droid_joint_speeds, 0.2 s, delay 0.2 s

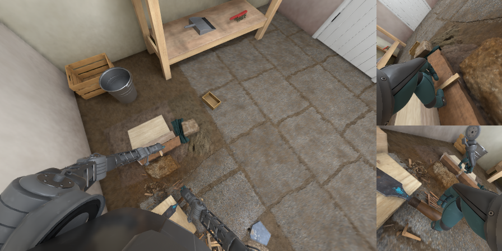R joints -4 20 -79 63 -26 -11 34, 78 -23 97, -3 -6 -100, 34 94 -6, 49, tips 15 15 124, 21 79 126, 4 79 125, -12 79 122. L joints 1 32 -57 45 33 14 -7, 287 332 79, 10 13 -99, -82 57 -1, 16, tips 17 -25 106, 17 -68 108, 6 -43 75, -10 -40 66. Torso joints 17. Base. Camera 211 23 1155, 33 15 -93, 42 -91 0

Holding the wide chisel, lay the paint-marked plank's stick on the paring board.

[0.00, 0.02, -0.01, 0.02, 0.01, -0.01, 0.00, 0.49, 0.000, 0.000, 0.000, 0.000, 0.000, 0.000, 0.000, 0.000, 0.000, 0.000, 0.000, 0.000, 0.00, 0.00, 0.01, 0.00, 0.00, 0.00, -0.01, 0.84, 0.000, 0.000, 0.000, 0.000, 0.000, 0.000, 0.000, 0.000, 0.000, 0.000, 0.000, 0.000, 0.000, 0.000, 0.000, 0.00]
